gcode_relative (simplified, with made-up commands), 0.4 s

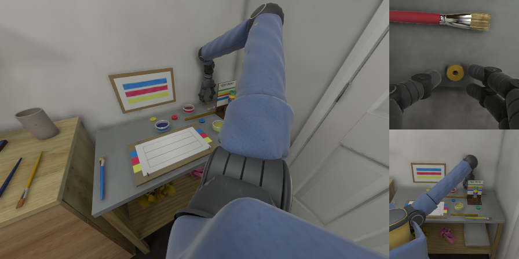R 462 -1031 42, 1 0 -100, 55 83 1, 37, tips 0 -31 177, 15 29 178, -15 29 178. Base. Head -63 37. Camera 92 -86 503, 36 -71 -61, -89 -46 0

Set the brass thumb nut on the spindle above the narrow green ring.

G91 G1 X-2.2 Y1.2 Z-8.8 A0.0 B0.0 C0.0 S37.2
